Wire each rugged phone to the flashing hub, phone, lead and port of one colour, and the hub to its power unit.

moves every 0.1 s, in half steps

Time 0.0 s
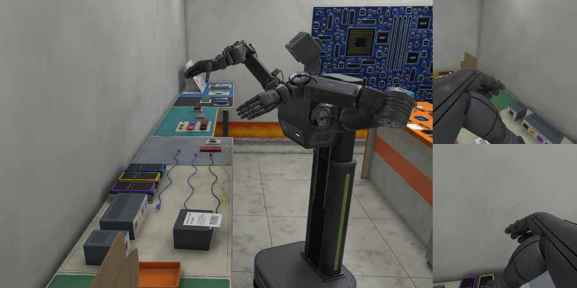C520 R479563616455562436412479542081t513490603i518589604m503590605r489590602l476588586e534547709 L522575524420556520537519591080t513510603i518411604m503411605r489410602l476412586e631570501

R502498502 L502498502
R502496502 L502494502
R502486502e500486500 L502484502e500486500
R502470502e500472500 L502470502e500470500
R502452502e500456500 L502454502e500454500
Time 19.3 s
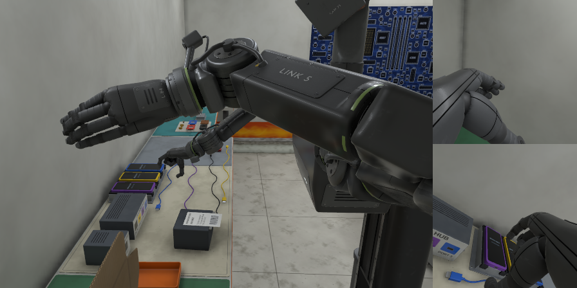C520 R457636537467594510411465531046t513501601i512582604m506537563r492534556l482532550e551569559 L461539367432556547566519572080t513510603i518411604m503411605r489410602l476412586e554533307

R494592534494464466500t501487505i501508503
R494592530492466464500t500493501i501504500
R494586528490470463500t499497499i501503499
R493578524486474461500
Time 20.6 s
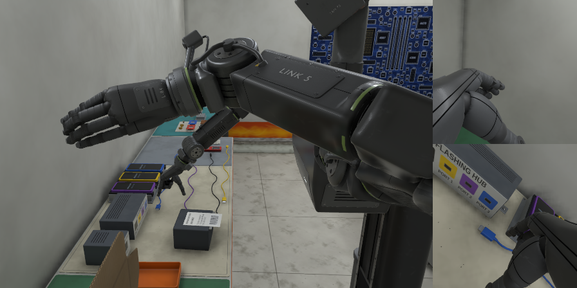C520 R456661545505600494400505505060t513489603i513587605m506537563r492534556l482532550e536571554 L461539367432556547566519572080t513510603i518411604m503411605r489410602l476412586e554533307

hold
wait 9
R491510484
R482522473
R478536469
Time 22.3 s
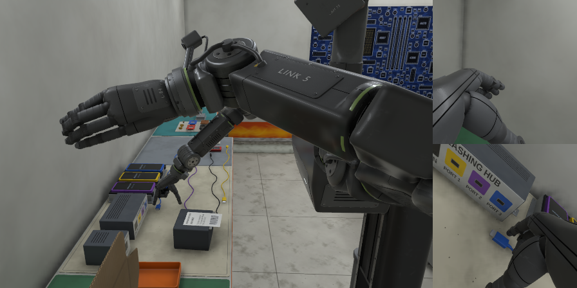C520 R452669540505600494400506505060t513489603i513588604m506537563r492534556l482532550e530576551 L460539367432556547566519572080t513510603i518411604m503411605r489410602l476412586e554533307

R520510497
R528502498
R534500498
R538500498
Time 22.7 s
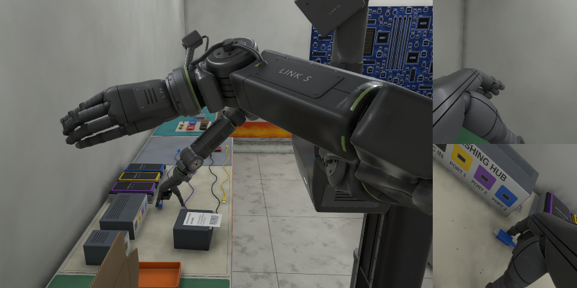C520 R456670540505600494400505505061t513489603i513588604m506537563r492534556l482532550e532576552 L461539367432556547566519572080t513510603i518411604m503411605r489410602l476412586e554533307

R536498498
R534494498i499501499
R526488498
R518488497
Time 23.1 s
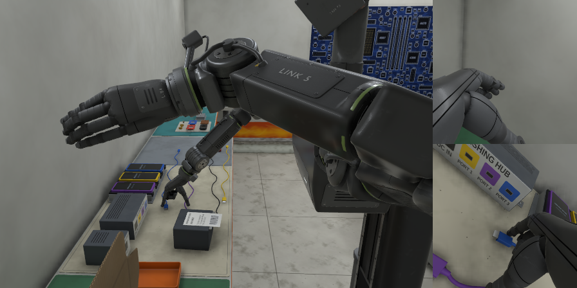C520 R460670540505600494400505505060t513489603i513587604m506537563r492534556l482532550e537576554 L461539367432556547566519572080t513510603i518411604m503411605r489410602l476412586e554533307

Ri500502499
hold
hold
R502498500
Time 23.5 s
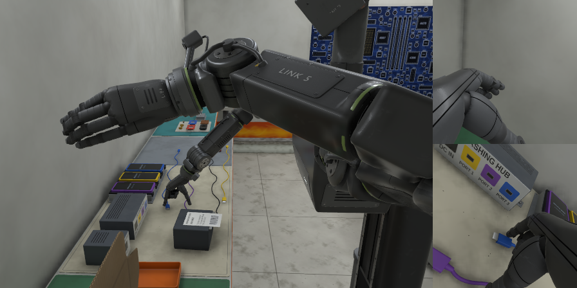C520 R461669539505600494400505505059t513489603i513586605m506537563r492534556l482532550e538575554 L461539367432556547566519572080t513510603i518411604m503411605r489410602l476412586e554533307

hold
hold
R502492500t500507501i500498500
R502488500t500511499i500493497
R500482500t500514494i500489491
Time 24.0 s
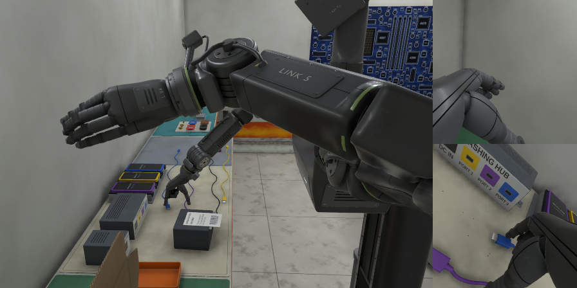C520 R462668540505600494400505505052t513495604i512582606m506537563r492534556l482532550e538575554 L461539367432556547566519572080t513510603i518411604m503411605r489410602l476412586e554533307

R498480502t500514487i500491489
R494482504t500511488i501491488
R492486508498498502500t500511492i501490493
R491490511496498502500t500510497i501489496
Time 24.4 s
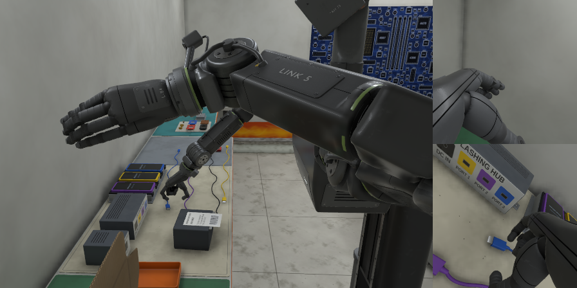C520 R461666540505600494400505505029t513511591i513568593m506537563r492534556l482532550e538574555 L461539367432556547566519572080t513510603i518411604m503411605r489410602l476412586e554533307

R489494513494498504500t501512499i501491499
R487498513t501508500
R487500513496500504500t500505499i501494498m500500499r500500499l501501499
R487500513496500504500t500494500i500498500m499500500r500500499l501501500
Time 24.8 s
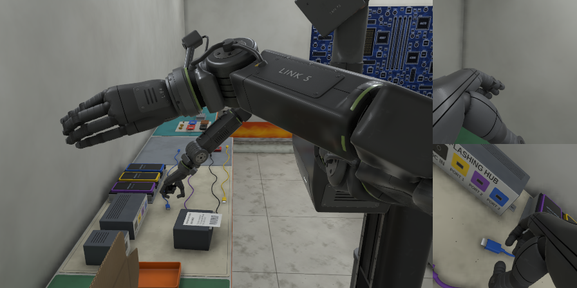C520 R459665542503600491400504504014t514522590i514559591m506537562r492534556l482532550e537573554 L461539367432556547566519572080t513510603i518411604m503411605r489410602l476412586e554533307

R487498513496500502500t500498500i500496500r500500499e480494493
R487498513496498502500t501500500i500498501r500500501e482496493
R485498513496498502500
R485498513496500504500t500504500m501500500
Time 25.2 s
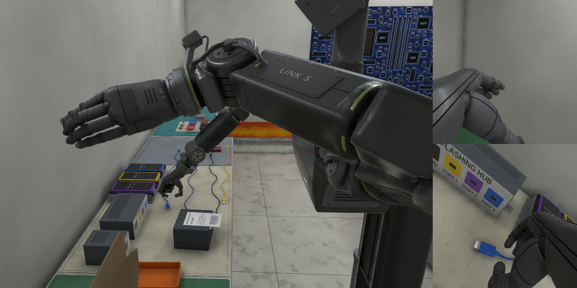C520 R456665544502599489400502503013t514520590i515556591m505537562r492534556l483533550e535573553 L461539367432556547566519572080t513510603i518411604m503411605r489410602l476412586e554533307

R487500513496500504500t500506498i501493497r500500499
R487500515496500504500t501517493i503484491m501500498r500500497l500500498
R489500513494498504500t500501500i500499500m499500500r500500499l500499500
Ri499506503m500500501r500500501
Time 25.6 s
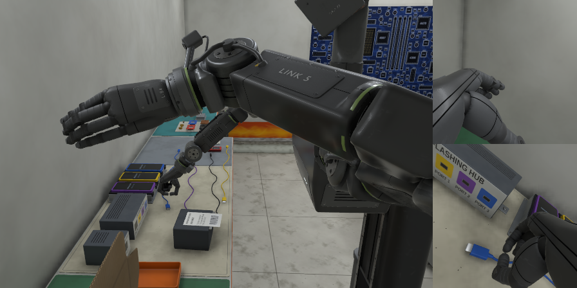C520 R454666546500599487400501503000t515532587i516545586m505536561r492534554l482533549e534575553 L461539367432556547566519572080t513510603i518411604m503411605r489410602l476412586e554533307

R496498504m500500501l500500501
Rr500500501
hold
hold
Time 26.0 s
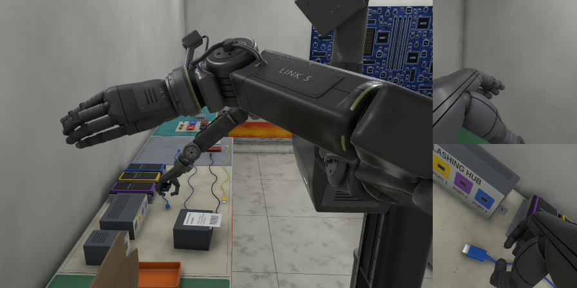C520 R453666547500599485400500502009t514524590i515555591m505536562r492534556l482533550e535576553 L461539367432556547566519572080t513510603i518411604m503411605r489410602l476412586e554533307

hold
R500508496504490500500
R498516492508478500500
R497524490510466501500
R497526488510462501500
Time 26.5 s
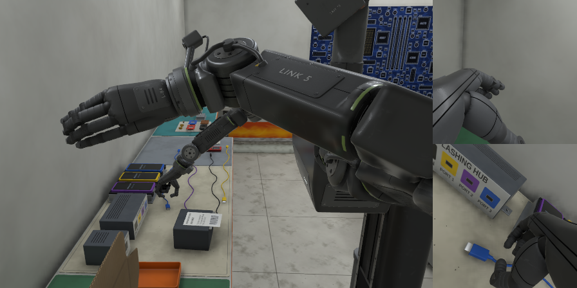C520 R452668546501599488400500494009t514524590i515555591m505536562r492534556l482533550e534579552 L461539367432556547566519572080t513510603i518411604m503411605r489410602l476412586e554533307

R499530490508468502500
R499534490506476502500
R500532494
R500526496
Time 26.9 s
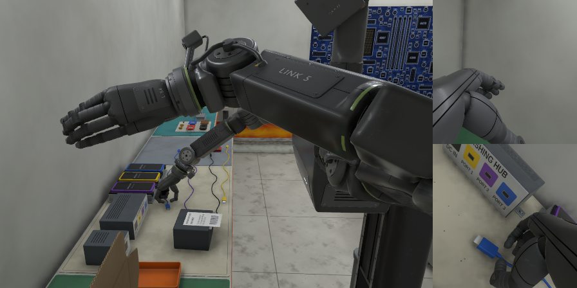C520 R452673545502600492402500479009t514524590i515555591m505536562r492534556l482533550e533585549 L461539367432556547566519572080t513510603i518411604m503411605r489410602l476412586e554533307

R502516500
R502508498
hold
hold
Rt500502500i500498500
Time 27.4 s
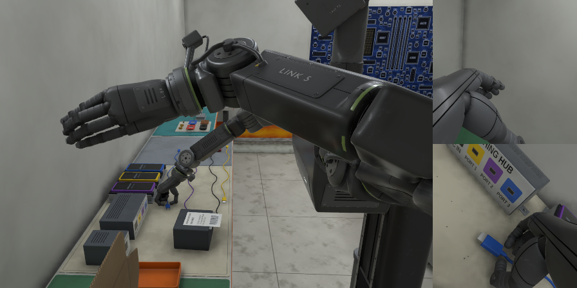C520 R452675545501600493402500478009t514524590i515555591m505536562r492534556l482533550e533587548 L461539367432556547566519572080t513510603i518411604m503411605r489410602l476412586e554533307

Rt500505500i500496500
hold
Ri500496500
Ri500496500
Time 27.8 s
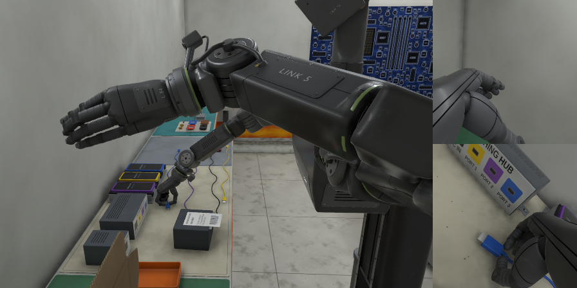C520 R452675545501600493402500478003t514528590i515551591m506536562r492534556l482533550e533587548 L461539367432556547566519572080t513510603i518411604m503411605r489410602l476412586e554533307

Ri500496500
Ri500496501
Rt500502501i500496501
Rt500503500i500496500
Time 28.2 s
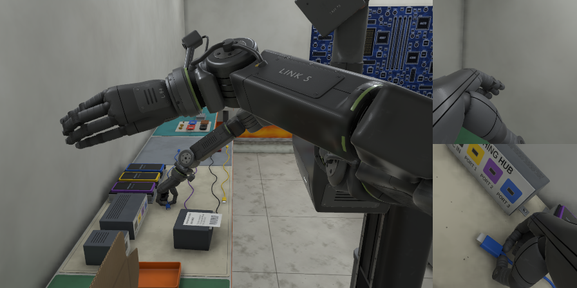C520 R452675545501600493402500478000t514529591i515547592m506536562r492534556l482533550e533587548 L461539367432556547566519572080t513510603i518411604m503411605r489410602l476412586e554533307

Rt500504500i500495500
Rt500504500i500495500
Rt500501499i500499499
Rt501505497i501495497m500500499r500500499l500500499
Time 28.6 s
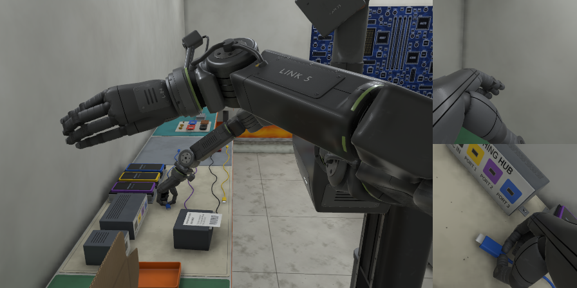C520 R452674545501600493402500478000t514531591i516546592m506536562r492534556l482533550e533587548 L461539367432556547566519572080t513510603i518411604m503411605r489410602l476412586e554533307

Rt502509495i502491495m500500497r500500497l500500498
R502498500t502510495i502490495
R504488500m500500497l501500498
R504472502m500500497r500500498l501501498
